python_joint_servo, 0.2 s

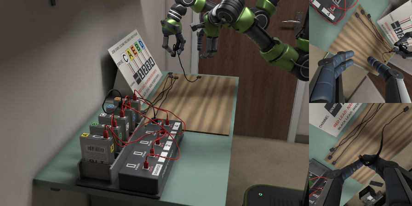R joints -28 32 83 8 -82 159, 621 60 261, -1 -13 -99, -67 -74 11, 3, tips 0 -1 142, 12 12 143, -12 25 147. L joints 22 -1 133 59 -98 130, 471 223 322, 26 -27 -93, 52 -77 37, 31, tips 0 25 145, 12 -23 147, -12 -23 146. Torso joints 785. Base. Camera 319 1462 690, 24 -87 -43, -97 -26 -2
right.servo_j([-0.482, 0.557, 1.456, 0.134, -1.428, 2.777])
right.gripper.move(0.003)
right.move_thumb(0.000, -0.001, 0.142)
right.move_index(0.012, 0.012, 0.143)
right.move_middle(-0.012, 0.025, 0.147)
left.servo_j([0.378, -0.009, 2.316, 1.030, -1.706, 2.265])
left.gripper.move(0.031)
left.move_thumb(0.000, 0.025, 0.145)
left.move_index(0.012, -0.023, 0.147)
left.move_middle(-0.012, -0.023, 0.146)
torso.move(0.785)
base.move(0.000, 0.000, 0.000)

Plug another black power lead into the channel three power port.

right.servo_j([-0.484, 0.557, 1.456, 0.133, -1.428, 2.777])
right.gripper.move(0.000)
right.move_thumb(0.000, 0.021, 0.127)
right.move_index(0.012, -0.017, 0.126)
right.move_middle(-0.012, 0.024, 0.147)
left.servo_j([0.381, -0.010, 2.317, 1.032, -1.708, 2.265])
left.move_thumb(0.000, 0.025, 0.146)
left.move_index(0.012, -0.024, 0.147)
left.move_middle(-0.012, -0.024, 0.146)
base.move(0.000, 0.002, 0.000)
